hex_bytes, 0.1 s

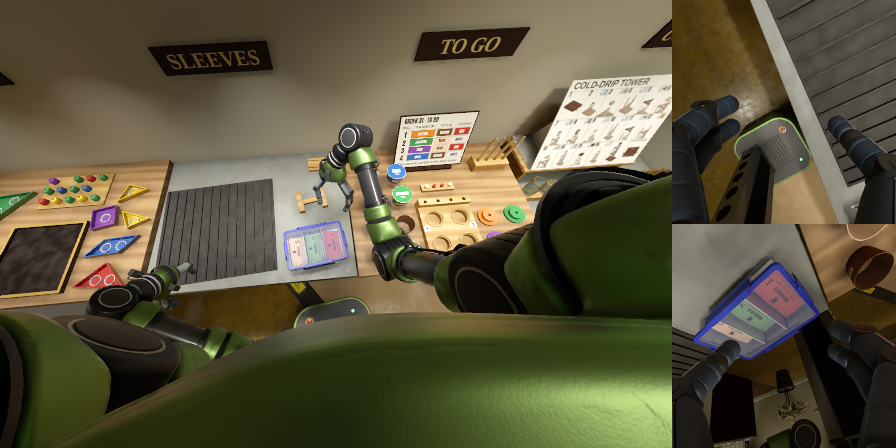R -9 677 385, 1 87 -49, 93 -19 -32, 80, tips 0 -49 146, 12 48 147, -12 48 147. L -473 714 113, -17 98 7, 37 0 93, 80, tips 0 49 146, 12 -48 147, -12 -48 147. Base. Camera 866, 0 91 41, 100 0 0

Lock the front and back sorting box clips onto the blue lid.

done
